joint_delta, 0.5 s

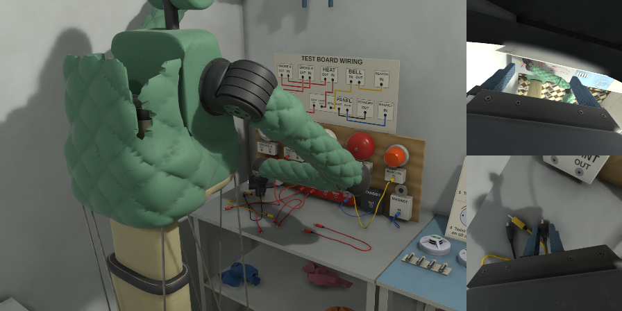R joints 48 15 -89 91 24 -53 44, 684 210 17, 41 40 -82, 70 -72 0, 19. L joints 126 18 -108 68 123 -97 47, 882 37 812, 0 0 -100, 0 -100 0, 110. Torso joints 922. Camera -861 -1030 921, 70 63 -34, 65 -76 -6

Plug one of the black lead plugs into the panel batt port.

R500500500500500500500481
